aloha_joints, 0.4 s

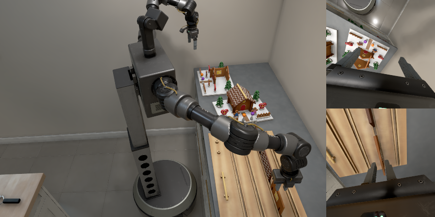R joints 100 66 -126 67 -67 14 -161, 463 -661 139, 0 -1 -100, 96 -29 0, 24. L joints -31 130 24 114 -63 25 139, 441 454 333, 0 0 -100, 0 100 0, 110. Torso joints 906. Base. Camera -104 -1085 1189, 12 73 -67, 96 -25 -10
[-0.544, 2.271, 0.418, 1.985, -1.099, 0.434, 2.426, 1.00, 1.746, 1.152, -2.199, 1.163, -1.164, 0.238, -2.808, 0.22, 0.906, 0.000, 0.000, 0.000]

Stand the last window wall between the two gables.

[-0.546, 2.272, 0.418, 1.984, -1.098, 0.434, 2.427, 1.00, 1.699, 1.139, -2.198, 1.141, -1.122, 0.247, -2.805, 0.22, 0.907, 0.000, 0.000, 0.000]
